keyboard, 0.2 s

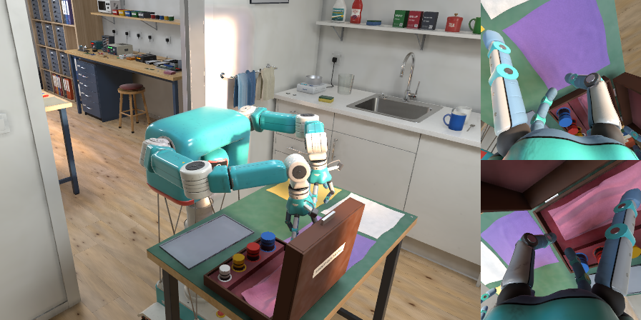R 206 683 997, 15 99 -7, -89 17 42, 23, tips 0 -18 124, 94 0 111, 0 18 123, -97 0 108. L 299 680 1195, 16 98 -7, 89 -17 -42, 22, tips 0 18 123, 92 0 112, 0 -18 123, -96 0 109. Base. Camera 847, 1 41 91, 100 -2 0

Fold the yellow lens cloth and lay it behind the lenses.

R> x1 B -1 0 0.3
